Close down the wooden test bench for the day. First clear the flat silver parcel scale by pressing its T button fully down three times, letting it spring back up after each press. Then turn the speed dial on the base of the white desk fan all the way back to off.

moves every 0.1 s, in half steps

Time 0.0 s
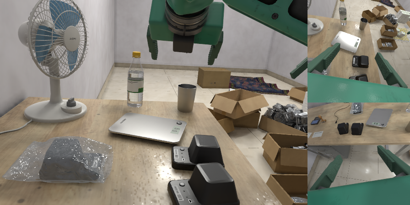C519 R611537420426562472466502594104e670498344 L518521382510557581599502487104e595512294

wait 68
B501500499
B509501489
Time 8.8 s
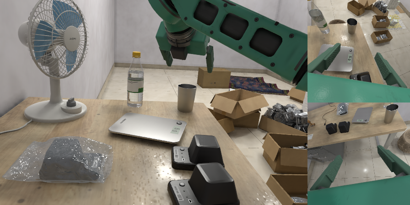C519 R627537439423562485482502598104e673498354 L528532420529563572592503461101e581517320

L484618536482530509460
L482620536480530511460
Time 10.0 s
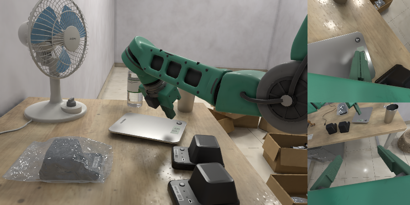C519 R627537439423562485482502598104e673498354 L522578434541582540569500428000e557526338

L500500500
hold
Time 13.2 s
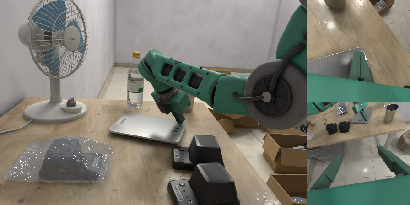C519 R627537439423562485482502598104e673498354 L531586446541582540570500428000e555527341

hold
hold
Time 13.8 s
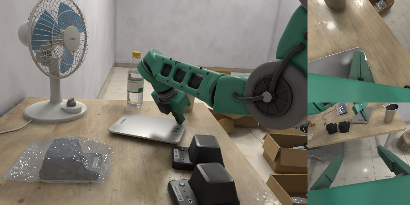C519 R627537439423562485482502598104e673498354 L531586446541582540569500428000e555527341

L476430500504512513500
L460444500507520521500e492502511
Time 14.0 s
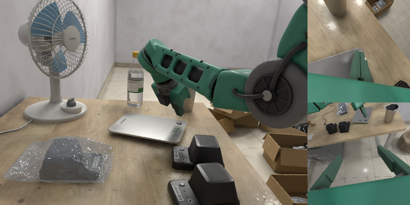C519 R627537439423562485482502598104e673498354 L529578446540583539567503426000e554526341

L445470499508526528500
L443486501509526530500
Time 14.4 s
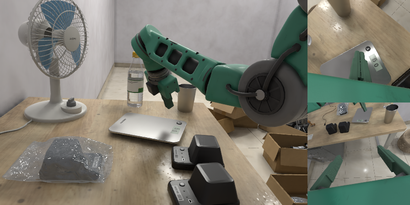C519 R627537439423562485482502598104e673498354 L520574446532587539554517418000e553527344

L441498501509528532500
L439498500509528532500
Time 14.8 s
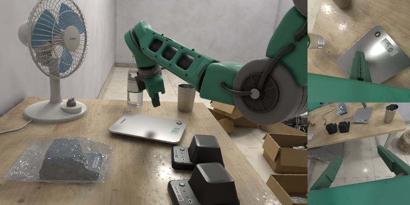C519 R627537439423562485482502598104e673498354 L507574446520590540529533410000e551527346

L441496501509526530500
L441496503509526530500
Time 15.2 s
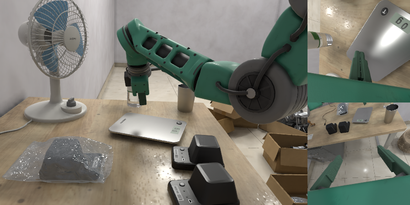C519 R627537439423562485482502598104e673498354 L496573447510590543505543410000e550527347

L443494503509528532500
L443494503509528532500
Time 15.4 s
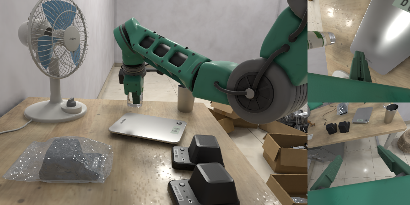C519 R627537439423562485482502598104e673498354 L492572447506589545495545411000e549527347

L441496501509526530500
L441494503509526530500
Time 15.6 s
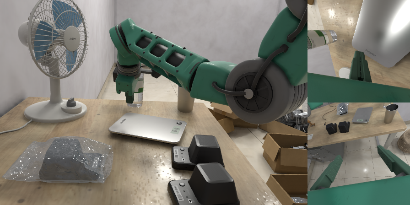C519 R627537439423562485482502598104e673498354 L486572447501588547482546413000e548527348

L443494503509526530500
L443492503509528532500
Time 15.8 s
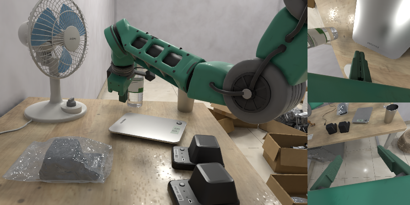C519 R627537439423562485482502598104e673498354 L479571448496586551467547418000e547527348

L443492503509528530500
L443492503509528530500
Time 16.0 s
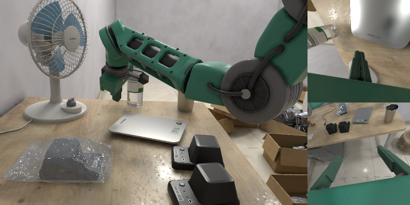C519 R627537439423562485482502598104e673498354 L474570448492584554455545423000e546527349

L445494503509528530500
L445492503511528532540
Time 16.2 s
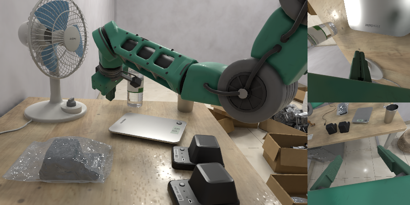C519 R627537439423562485482502598104e673498354 L470570448490582557446543428000e545527349

L445492503511528532540
L445494503509526530540
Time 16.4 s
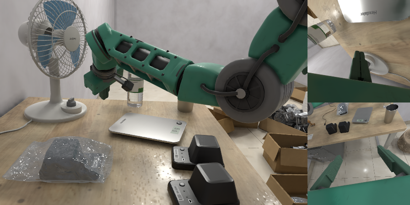C519 R627537439423562485482502598104e673498354 L463569449487578562433539437000e544527350

L444492505509526530540
L444490505509528530540
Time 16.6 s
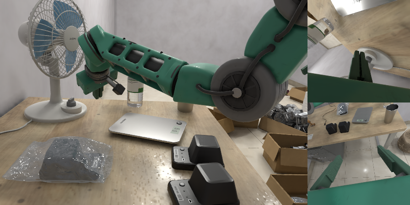C519 R627537439423562485482502598104e673498354 L459569449485575564426535442002e542527350

L447490504509528532540
L447492502509528530540
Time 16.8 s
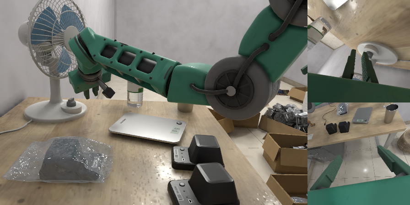C519 R627537439423562485482502598104e673498354 L452567450484570569416527453022e539527351

L447492502511526530540
L447492504511528530533
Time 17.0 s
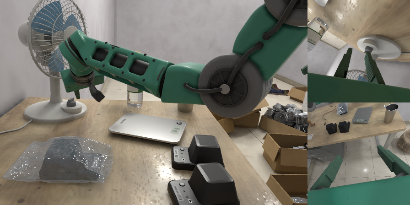C519 R627537439423562485482502598104e673498354 L449567450484567572411522460036e537526352

L449490504509526530500
L453492503508526528500
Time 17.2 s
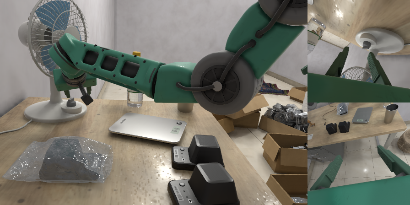C519 R627537439423562485482502598104e673498354 L443566450484563576406514469054e533525353

L461492502506520523500
L471494502505514517500
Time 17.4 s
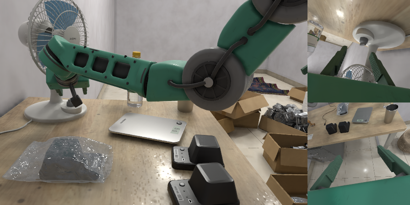C519 R627537439423562485482501598104e673498354 L439565451485559579403506477064e530524354

L486498502502508511500
hold
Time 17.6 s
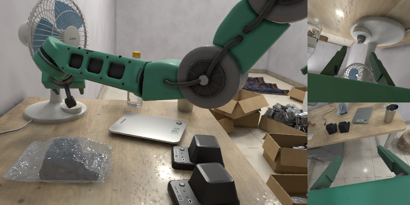C519 R627537439423562485482502598104e673498354 L436565451485557581402501481064e528524355

hold
hold
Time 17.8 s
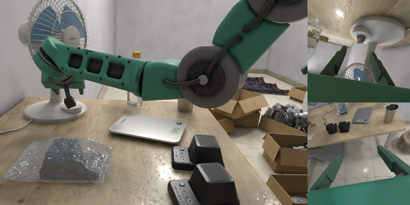C519 R627537439423562485482502598104e673498354 L436565451486557581402500482064e528524355

hold
hold
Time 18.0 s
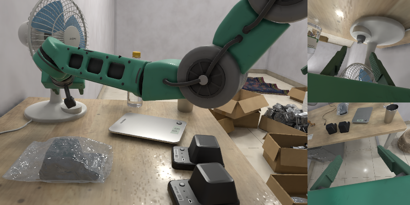C519 R627537439423562485482502598104e673498354 L436565451485557581402500482064e528524355

hold
hold
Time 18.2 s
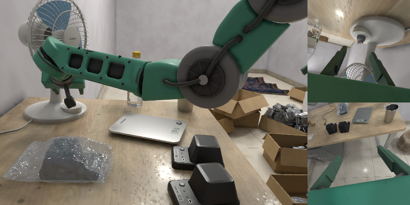C519 R627537439423562485482502598104e673498354 L436565451485557581402500482064e528524355

hold
hold
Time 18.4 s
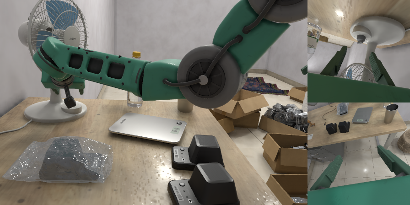C519 R627537439423562485482502598104e673498354 L436565451485557581402500482064e528524355

hold
hold
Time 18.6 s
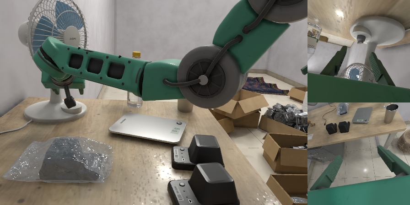C519 R627537439423562485482502598104e673498354 L436565451485557581402500482064e528524355

hold
hold
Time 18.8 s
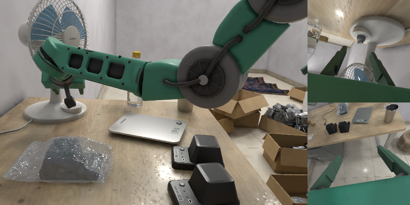C519 R627537439423562485482502598104e673498354 L436565451485557581402500482064e528524355

hold
hold
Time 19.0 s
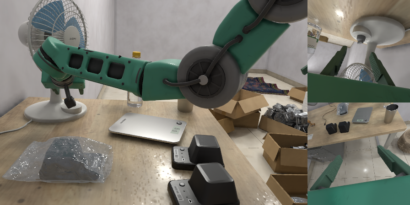C519 R627537439423562485482502598104e673498354 L436565451485557581402500482064e528524355

hold
hold
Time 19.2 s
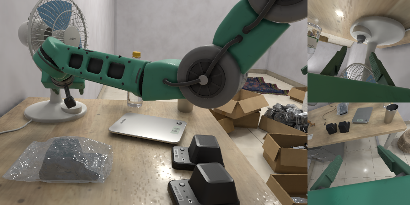C519 R627537439423562485482502598104e673498354 L436565451485557581402500482064e528524355

hold
hold
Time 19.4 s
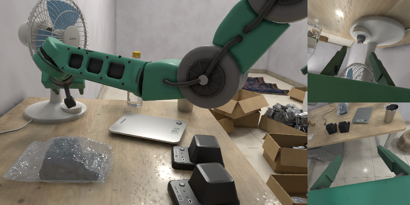C519 R627537439423562485482502598104e673498354 L436565451485557581402500482064e528524355

hold
hold
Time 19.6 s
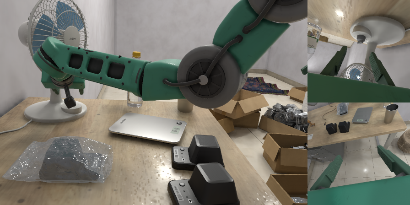C519 R627537439423562485482502598104e673498354 L436565451485557581402500482064e528524355

hold
hold
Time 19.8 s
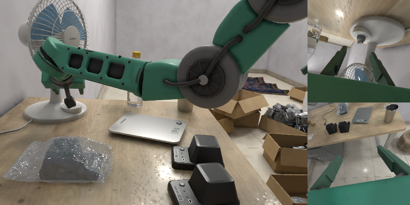C519 R627537439423562485482502598104e673498354 L436565451485557581402500482064e528524355

hold
hold
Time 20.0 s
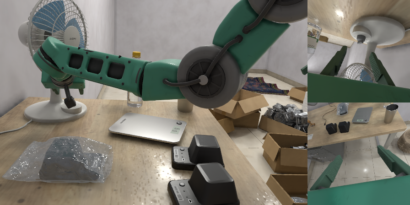C519 R627537439423562485482502598104e673498354 L436565451485557581402500482064e528524355

hold
hold
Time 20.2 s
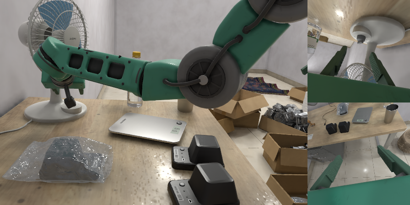C519 R627537439423562485482502598104e673498354 L436565451485557581402500482064e528524355

hold
hold
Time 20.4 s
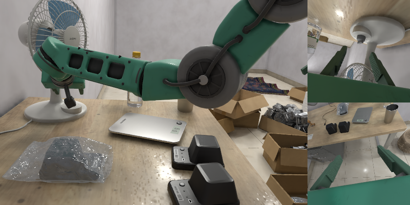C519 R627537439423562485482502598104e673498354 L436565451485557581402500482064e528524355

hold
hold
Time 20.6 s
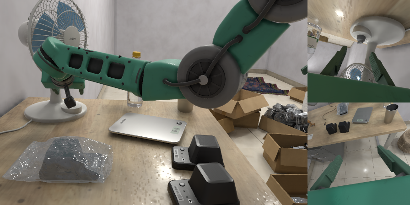C519 R627537439423562485482502598104e673498354 L436565451485557581402500482064e528524355

hold
L500502502500500500481
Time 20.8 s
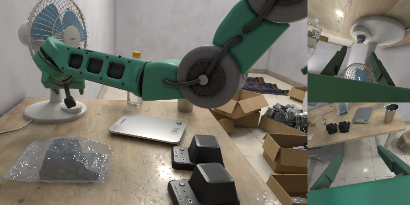C519 R627537439423562485482502598104e673498354 L436565451485557581402500482064e528524355

L496518515
L493536531
